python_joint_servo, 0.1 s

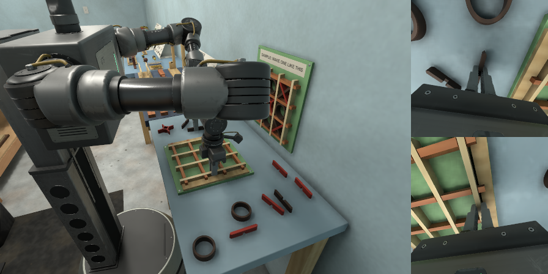R joints 94 18 -115 117 -67 -7 -4, 436 -138 37, -1 0 -100, 18 -98 0, 9. L joints 96 27 -124 124 -61 -12 7, 413 205 18, 0 0 -100, 8 -100 0, 7. Torso joints 718. Base. Camera 335 -702 563, 11 83 -55, 99 -16 -3
right.servo_j([1.647, 0.318, -2.005, 2.037, -1.169, -0.119, -0.071])
right.gripper.move(0.009)
left.servo_j([1.673, 0.467, -2.156, 2.157, -1.063, -0.216, 0.119])
left.gripper.move(0.007)
torso.move(0.718)
base.move(0.000, 0.000, 0.000)

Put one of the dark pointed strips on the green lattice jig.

right.servo_j([1.647, 0.311, -2.008, 2.038, -1.173, -0.124, -0.063])
right.gripper.move(0.020)
left.servo_j([1.714, 0.473, -2.137, 2.188, -1.083, -0.180, 0.146])
left.gripper.move(0.000)
